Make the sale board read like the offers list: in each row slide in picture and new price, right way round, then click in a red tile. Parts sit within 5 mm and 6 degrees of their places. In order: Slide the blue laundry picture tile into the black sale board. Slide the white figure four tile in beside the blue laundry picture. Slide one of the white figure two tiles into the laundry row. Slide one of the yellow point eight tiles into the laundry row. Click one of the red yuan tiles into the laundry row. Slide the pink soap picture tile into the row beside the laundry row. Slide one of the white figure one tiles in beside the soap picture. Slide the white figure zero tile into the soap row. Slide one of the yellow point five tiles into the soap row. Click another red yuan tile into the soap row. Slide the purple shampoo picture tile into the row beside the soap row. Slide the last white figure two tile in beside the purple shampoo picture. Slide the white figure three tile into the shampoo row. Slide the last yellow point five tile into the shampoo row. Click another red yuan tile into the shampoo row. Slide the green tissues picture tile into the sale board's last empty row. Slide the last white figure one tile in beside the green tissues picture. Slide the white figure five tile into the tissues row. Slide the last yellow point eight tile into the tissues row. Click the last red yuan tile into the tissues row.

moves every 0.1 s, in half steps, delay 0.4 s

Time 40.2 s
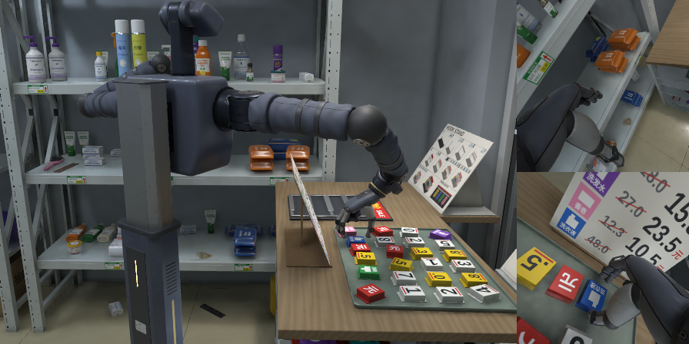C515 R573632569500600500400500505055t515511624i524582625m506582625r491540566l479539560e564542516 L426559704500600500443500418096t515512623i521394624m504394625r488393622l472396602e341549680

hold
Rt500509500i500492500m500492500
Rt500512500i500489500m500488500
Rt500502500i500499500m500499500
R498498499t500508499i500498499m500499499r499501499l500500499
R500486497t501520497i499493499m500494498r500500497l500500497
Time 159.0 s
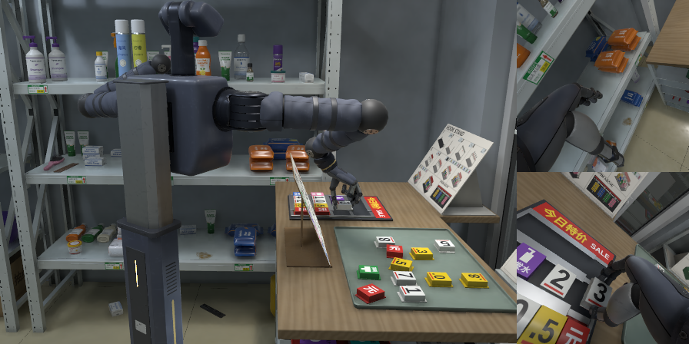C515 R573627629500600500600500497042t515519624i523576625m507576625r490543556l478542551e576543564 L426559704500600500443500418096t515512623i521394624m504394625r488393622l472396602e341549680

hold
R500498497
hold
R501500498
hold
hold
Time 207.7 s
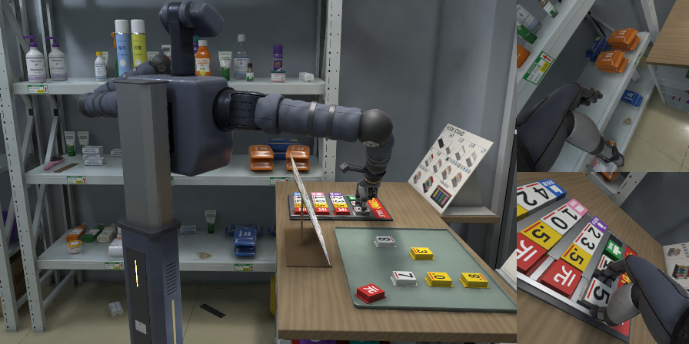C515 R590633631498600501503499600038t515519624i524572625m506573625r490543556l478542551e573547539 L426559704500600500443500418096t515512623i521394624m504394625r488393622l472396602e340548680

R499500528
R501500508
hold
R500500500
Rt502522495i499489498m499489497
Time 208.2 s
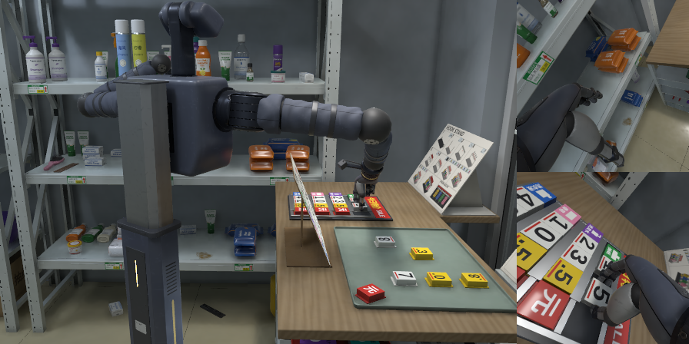C515 R590633643498600501503499600038t515519624i524572625m506573625r490543556l478542551e575547549 L426559704500600500443500418096t515512623i521394624m504394625r488393622l472396602e340548680

R499496502t501508499i500496499m500496499
R500490500t500499500i500501500m500501500
R502474491500504500500t500498500i500502500m500502500
R503456479500508500500t500497500i500503500m500503500
R504460446500516500500t500495500i500506500m500506500r500499501l500499501
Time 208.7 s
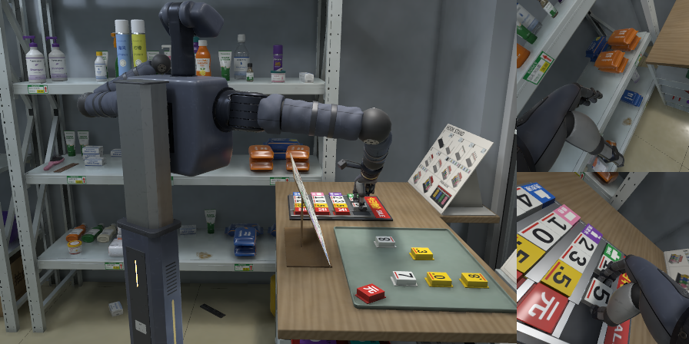C515 R590633643498600501503499600038t515519624i524573625m506573626r490543556l478542551e576548551 L426559704500600500443500418096t515512623i521394624m504394625r488393622l472396602e340548680

R506474416499526502500t500493500i500508500m500508500r500499502l500500503
R510486390499534502500t500495500r500498506l500499503
R514492375498540499500r500499504l501498506
R518496368498542499500r500498506
R518498368499542502500r500499505l500500503
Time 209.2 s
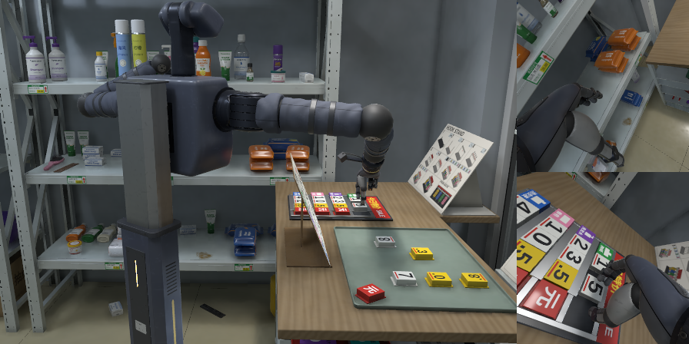C515 R591626635498600501512499599048t515514625i524578625m506578626r490543556l478541552e575544543 L426559704500600500443500418096t515512623i521394624m504394625r488393622l472396602e340548680

R522500369499542502500t500501500l500500502
R525502372497544500500t500501500e430492419
R530500373498544499500r500500501e431498430
R534500374500542500500l501500501e433498437
R540502373500542500500e441496449
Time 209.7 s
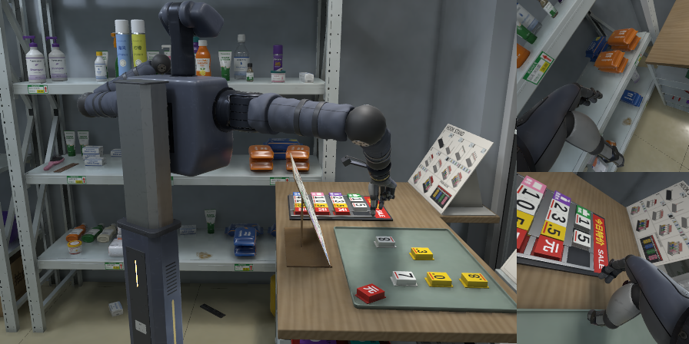C515 R596624601499600501548500588057t515511625i524582625m506583626r490540564l478540558e562541514 L426559704500600500443500418096t515512623i521394624m504394625r488393622l472396602e340548680

R543502376497542500500e447498460
R547500377497542500500e455498470
R550500380498542499500e464498477
R554500381498542499500e475500484
R559500382500542500500e484502491
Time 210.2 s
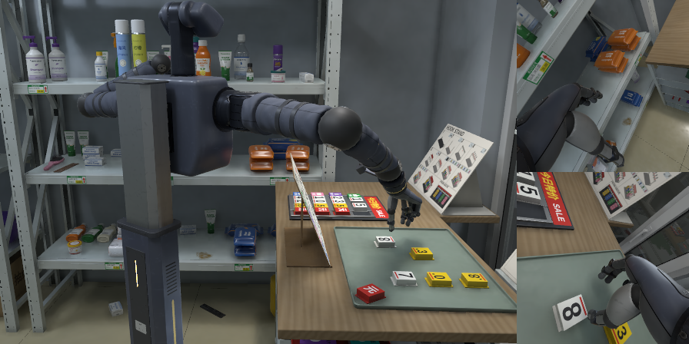C515 R605624567499600501578500562056t515511625i524582625m506583626r490540566l479539559e545540495 L426559704500600500443500418096t515512623i521394624m504394625r488393622l472396602e340548680

R562498382500542500500e497504497
R563502386498542499500e506502505
R560514396498538499500e521510513
R552524411498532499500e527510518
R540528434498524499500e528508519
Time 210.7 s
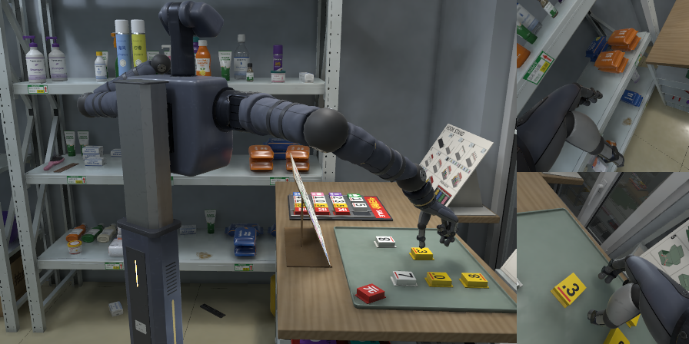C515 R620624534499600501596500527056t515511625i524582625m506583626r490540566l479539559e536540490 L426559704500600500443500418096t515512623i521394624m504394625r488393622l472396602e340548680

R527526460498516499500e523508517
R511516481498508499500
hold
R500498500
hold
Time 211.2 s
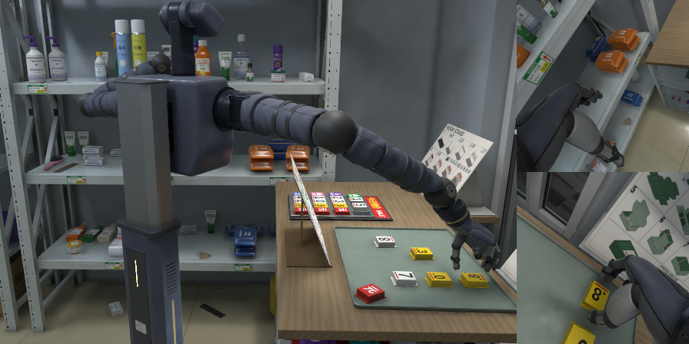C515 R634629511500600501600500498056t515511625i524582625m506583626r490540566l479539560e541541493 L426559704500600500443500418096t515512623i521394624m504394625r488393622l472396602e340548680

R502502501
R502516501
R501528498
R500522497
hold
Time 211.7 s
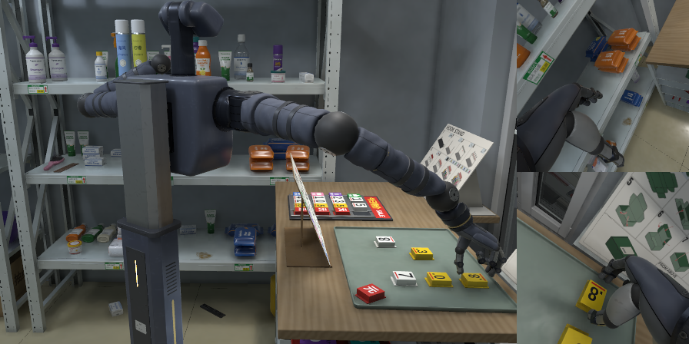C515 R635630509500600500600500495056t515511625i524582625m506583626r490540566l479539560e543542494 L426559704500600500443500418096t515512623i521394624m504394625r488393622l472396602e340548680

hold
hold
hold
hold
R499502502
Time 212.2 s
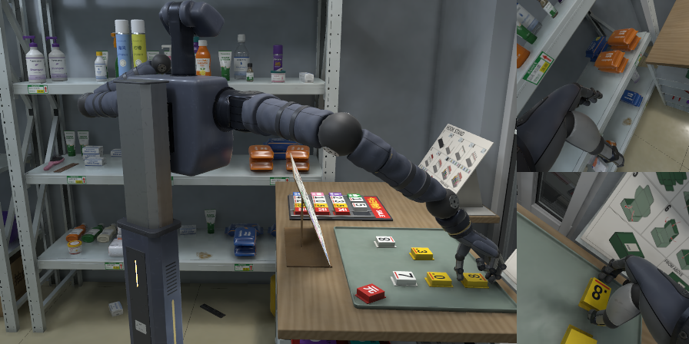C515 R635635509500600500600500495056t515511625i524582625m506583626r490540566l479539560e545543496 L426559704500600500443500418096t515512623i521394624m504394625r488393622l472396602e340548680

hold
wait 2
Rt500508500i500492500m500491500
R500498503t500511500i500488500m500488500
Rt500507500i500492500m500492500
R500496500t501508499i499498500m500497499l500500499
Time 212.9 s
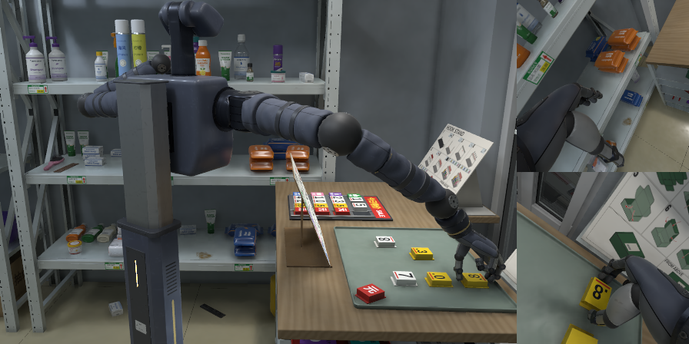C515 R635635509500600500600500495056t515511625i524582625m506583626r490540566l479539560e545543496 L426559704500600500443500418096t515512623i521394624m504394625r488393622l472396602e340548680

R500486500t502520496i499494499m500494497r500500497l500500497
R499472502t503530492i498488497m499488495
R494460508500492500500r500500497
R485454521500482500500t502529492i498483496m499484495r500500497l501501498
R473466540500468500500l501501498
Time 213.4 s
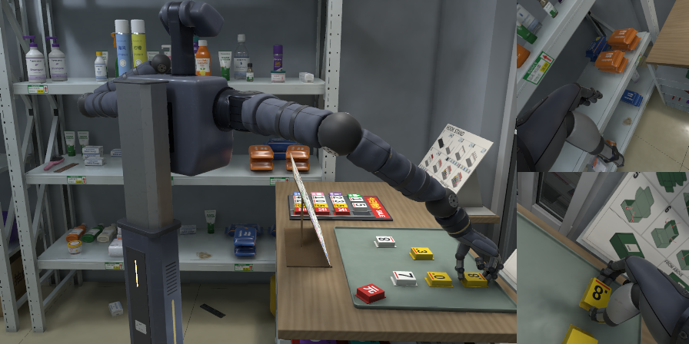C515 R635634510500600500600500495044t515517625i524576626m506576626r490540566l479539559e545543495 L426559704500600500443500418096t515512623i521394624m504394625r488393622l472396602e340548680

R463480555500454500500r500500497l501501498e473502482
R456490567500444500500t501529492i499484497r500500497l500500498e476510485
R452496575502438501500e475518486
R452498578502436501500m500485496r500501497l500500498e485526493
R454500579500436500500e490532497
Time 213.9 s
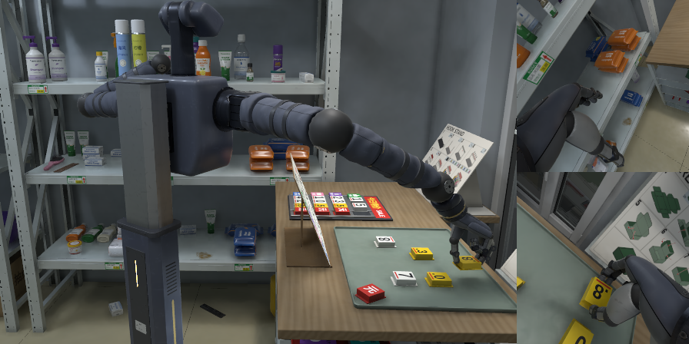C515 R631625516500600500599500513042t515519624i523576625m506576625r490540561l479540555e539540491 L426559704500600500443500418096t515512623i521394624m504394625r488393622l472396602e340548680

R454500582500436500500
R455500580500434500500r499501499l500501499
R458500580502434501500
R460500581502436501500
R461500583500436500500r500502499l500501499
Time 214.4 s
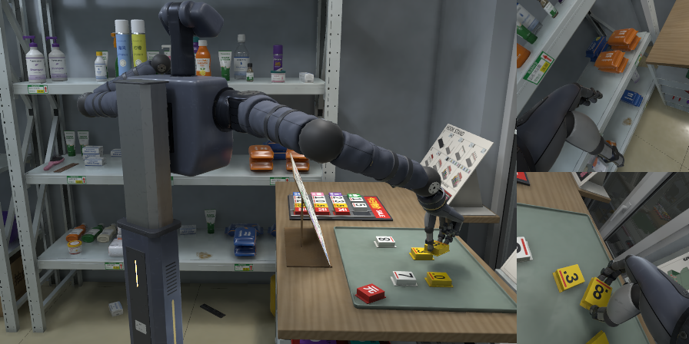C515 R618624536500600500576500565042t514519624i524576625m506576625r491541557l479541552e534545488 L426559704500600500443500418096t515512623i521394624m504394625r488393622l472396602e340548680

R464500582500436500500
R468500583500436500500
R470500585500436500500
R473498584500436500500
R475498584500436500500e578460572
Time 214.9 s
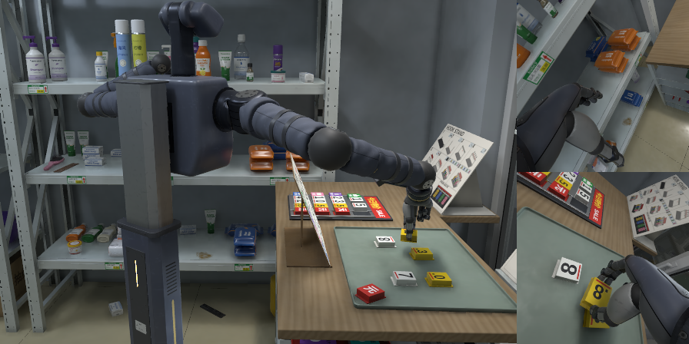C515 R606624558500600500526500597042t514519624i524576625m506576625r490542556l478542551e539550492 L426559704500600500443500418096t515512623i521394624m504394625r488393622l472396602e340548680

R477500586500436500500e580454584
R477500588500436500500e573464596
R482500589502436501500e565484600 Le501500498
R482500589502436501500e555494608
R482504589499436502500e546502613
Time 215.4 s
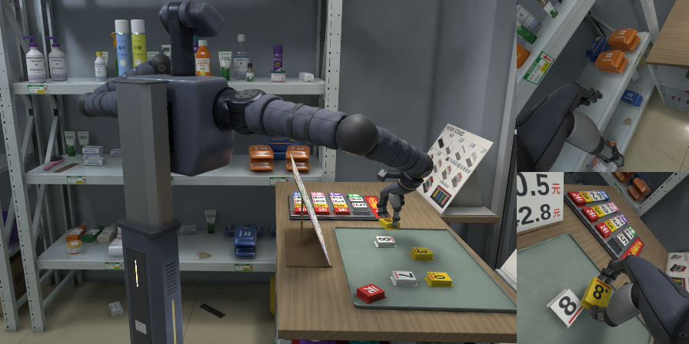C515 R598624580500600500466500594042t514519624i524576625m506576625r490543556l478542551e556545506 L426559704500600500443500418096t515512623i521394624m504394625r488393622l472396602e340548680

R487498592500438500500e539504620
R487500592500438500500e530506625
R489500590500438500500
R490506583500442500500
R493512570501450498500
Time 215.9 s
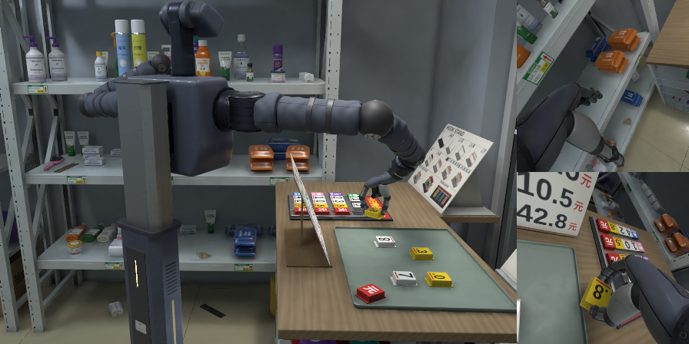C515 R593624605500600500419500558042t514519624i524576625m506576625r490543556l478542551e572541535 L426559704500600500443500418096t515512623i521394624m504394625r488393622l472396602e340548680

R494514550500464497500
R496512533498476499500
R498508514500488500500
hold
hold
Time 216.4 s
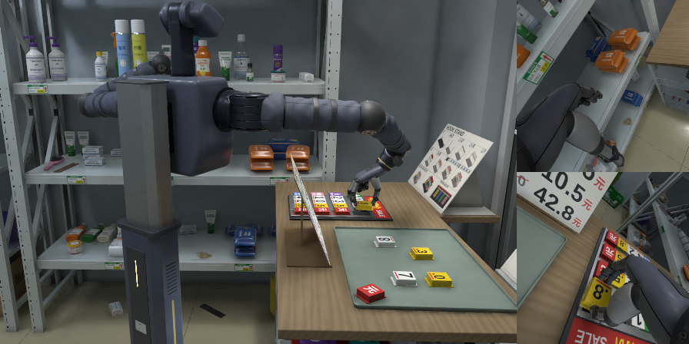C515 R590626626500600500401500510042t514519624i524576625m506576625r490543556l478542551e576544567 L426559704500600500443500418096t515512623i521394624m504394625r488393622l472396602e340548680

hold
hold
hold
R497514500498500493500
R494528498498502487500
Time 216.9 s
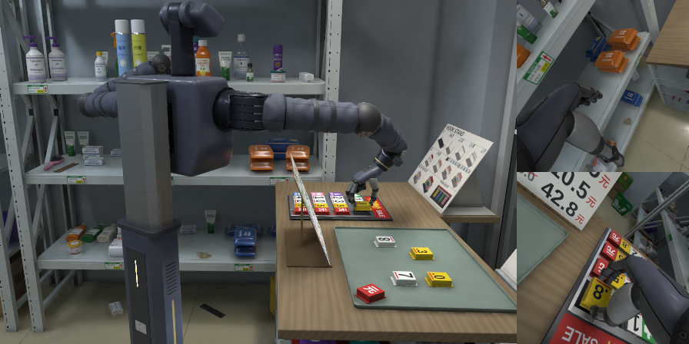C515 R590627629500600500400500502042t514519624i524576625m506576625r490543556l478542551e575547575 L426559704500600500443500418096t515512623i521394624m504394625r488393622l472396602e340548680

R494528498499502489500e501494496
R497518497500500497500e499500502
R500510500500500506500e498512512
R504508501501500511500
R503504505
R502502510500500503500
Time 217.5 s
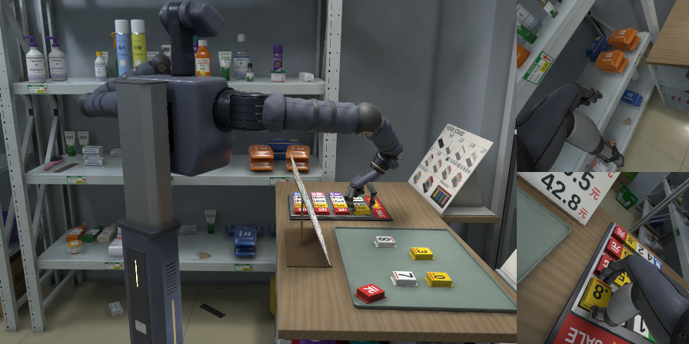C515 R589632629506600499400506503042t514519624i524576625m506576625r490543556l478542551e575546574 L426559704500600500443500418096t515512623i521394624m504394625r488393622l472396602e341548680

hold
hold
hold
R500500521
R502498544
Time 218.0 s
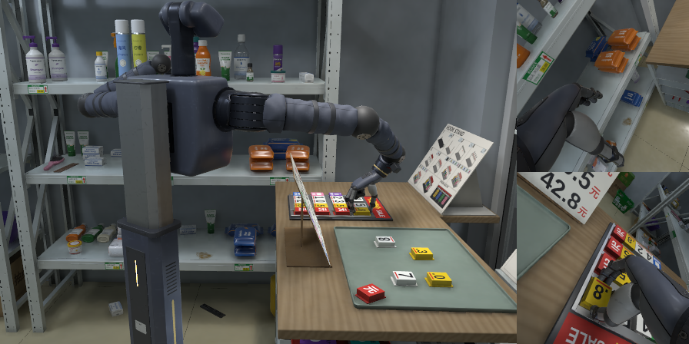C515 R590633630501600499400501503042t514519624i524576625m506576625r490543556l478542551e574549577 L426559704500600500443500418096t515512623i521394624m504394625r488393622l472396602e341548680

R501498551
R501500543
R499500526
hold
hold
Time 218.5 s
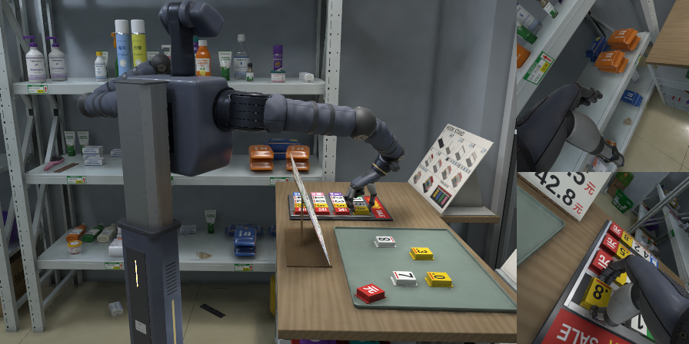C515 R590633635501600499400501503042t514519624i524576625m506576625r490543556l478542551e573551582 L426559703500600500443500418096t515512623i521394624m504394625r488393622l472396602e341548680

hold
R500496500t503522495i499488498m500488497
R500490500t501508499i500496499m500496499
R498474496500504500500t500499500i500501500m500501500
R492456488500512500500t500498500i500502500m500502500
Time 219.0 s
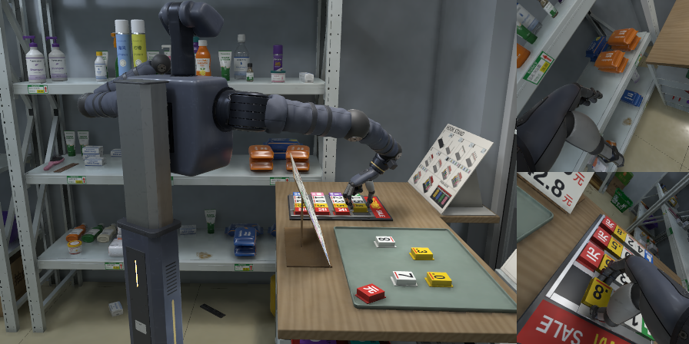C515 R590633640501600499400501503042t514519624i524576625m506576625r490543556l478542551e570553589 L426559704500600500443500418096t515512623i521394624m504394625r488393622l472396602e341548680

R481456470500526500500t500496500i500504500m500504500
R469472453500540500500t500492500i500507500m500507500r500498504l501498503
R462486436500554500500i500505500m500505500r500499503l501497504
R456496428502562501500r500498507l500499504
R454498424503564500500t501499500r500500504l500499502
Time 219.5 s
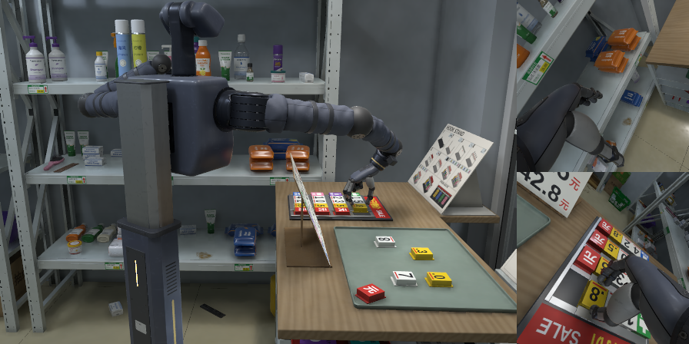C515 R589628640501600499400501507042t514518624i524576625m506576625r490543556l478542551e573549584 L427559704500600500443500418096t515512623i521394624m504394625r488393622l472396602e341548680

R454498424502564501500r500500504l500500502
R456498425502562501500r500500502
R461500425502560501500r500500502l500500502
R469500426502560501500r500500502
R474500425500558500500r500500502l500500502
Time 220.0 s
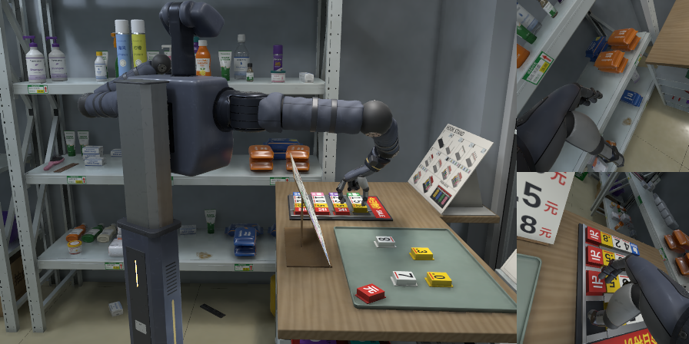C515 R580625623501600499415502553056t514511624i524582625m506582625r490541562l478540555e576542548 L427559704500600500443500418096t515512623i521394624m504394625r488393622l472396602e341548680

R481500426499556502500r500499501
R487500426500556503500r500499501e425500412
R494500424502554501500l501500501e421498417
R501500425500552500500e422494428
R508500423500550500500e426488442
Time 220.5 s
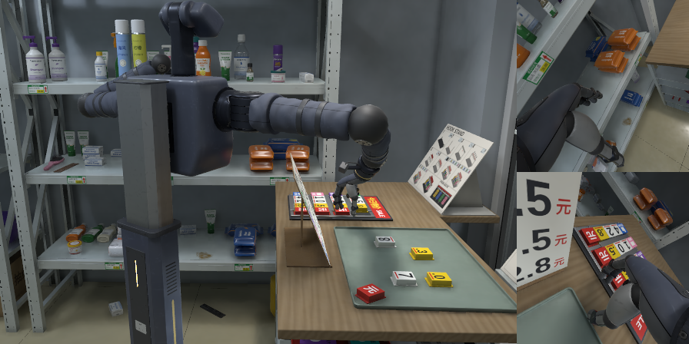C515 R570624603501600500458501591056t515511624i524582625m506582625r490541565l478540558e563541515 L426559704500600500443500418096t515512623i521394624m504394625r488393622l472396602e341548680

R512500424500548500500l500499501e429486450
R520500425500546500500e433486459
R525500424499544502500e439488467
R529502422499542502500e444492473
R535502422500540500500e449492477
